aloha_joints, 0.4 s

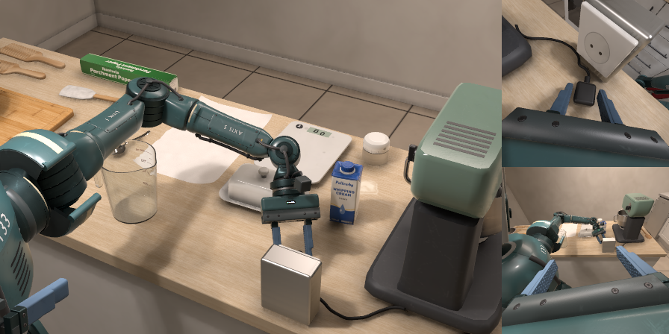R joints 70 30 -13 121 -62 84 -8, 295 -62 410, -10 94 -33, 98 15 13, 110. L joints 111 102 -124 91 -47 62 -81, 384 474 37, 42 -60 -69, -82 -57 0, 46. Torso joints 412. Camera 808 -402 967, -41 70 -59, 87 50 -2
[1.933, 1.772, -2.162, 1.595, -0.816, 1.075, -1.421, 0.42, 1.228, 0.520, -0.234, 2.112, -1.088, 1.462, -0.133, 1.00, 0.412]

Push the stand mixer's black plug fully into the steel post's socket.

[1.933, 1.770, -2.164, 1.593, -0.815, 1.073, -1.422, 0.06, 1.228, 0.520, -0.234, 2.112, -1.088, 1.462, -0.133, 1.00, 0.412]
